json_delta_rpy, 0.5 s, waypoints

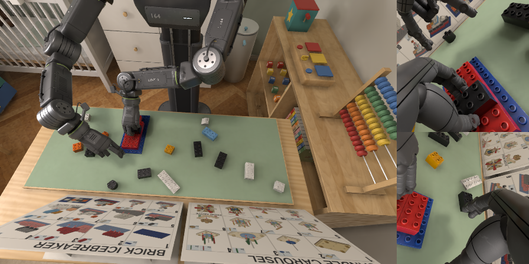R 535 -189 88, 0 0 -100, 35 94 0, 81, tips 13 -11 103, 20 89 104, 5 89 105, -8 34 55, -18 33 50. L 419 -147 51, 0 -2 -100, -100 3 0, 25, tips 12 -20 104, 19 -59 105, 6 -58 104, -9 -36 47, -18 -35 42. Base. Camera 803 132 700, -51 0 -86, -5 100 3

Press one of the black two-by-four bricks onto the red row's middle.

{"right": {"position": {"x": 1.3, "y": -0.5, "z": -0.6}, "rotation": {"roll": 0.0, "pitch": 0.1, "yaw": 0.0}, "thumb": {"thumb_x": 0.0, "thumb_y": -0.1, "thumb_z": 0.3}, "index": {"index_x": -0.1, "index_y": 0.2, "index_z": 0.4}, "middle": {"middle_x": -0.1, "middle_y": -0.5, "middle_z": -0.1}, "ring": {"ring_x": 0.0, "ring_y": 0.0, "ring_z": -0.4}, "little": {"little_x": 0.7, "little_y": 0.2, "little_z": -0.7}}, "left": {"position": {"x": 1.2, "y": -1.7, "z": 2.5}, "rotation": {"roll": -0.1, "pitch": -0.1, "yaw": 0.0}, "grip": 0.37, "thumb": {"thumb_x": -0.2, "thumb_y": 3.1, "thumb_z": 0.0}, "index": {"index_x": 0.0, "index_y": -2.1, "index_z": 0.0}, "middle": {"middle_x": -0.2, "middle_y": -2.3, "middle_z": 0.0}, "ring": {"ring_x": -0.1, "ring_y": -0.2, "ring_z": -0.2}, "little": {"little_x": 0.3, "little_y": 0.0, "little_z": -0.1}}, "base": {"forward": -0.2, "left": 0.1, "turn_left": 0.0}}
